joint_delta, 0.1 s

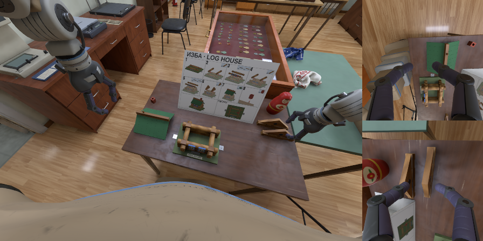R joints 104 66 -121 104 -60 -10 -44, 404 -452 92, 25 -4 -97, -95 17 -26, 48, tips 0 -33 146, 0 32 147. L joints 135 37 -121 120 -71 28 -22, 341 272 255, 0 0 -100, 99 -17 0, 36, tips 0 26 146, 0 -26 146. Torso joints 523. Base. Head 5 57. Camera 89 5 579, 54 5 -84, 9 -100 0

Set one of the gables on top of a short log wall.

R500501500501499500500496t500502500i500497500 L500500500500500500500501i500500500 B500500500
